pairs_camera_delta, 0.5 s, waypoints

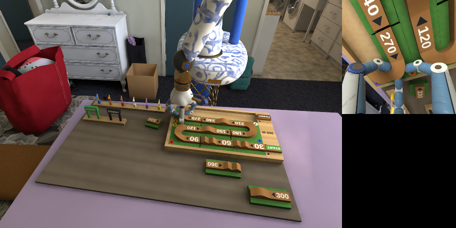R 40 15 842, -1 75 66, -87 32 -37, 28, tips 0 -25 132, 18 10 131, -18 10 131. Base. Camera 594, 0 -76 -65

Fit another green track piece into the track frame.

position x=+0 y=+0 z=+0 rotation rx=-0.1 ry=+0.0 rz=-0.1 grip=+6 thumb thumb_x=+0 thumb_y=-4 thumb_z=+0 index index_x=+3 index_y=+2 index_z=+0 middle middle_x=-3 middle_y=+2 middle_z=+0 | base forward=+0 left=+0 turn_left=+0.0
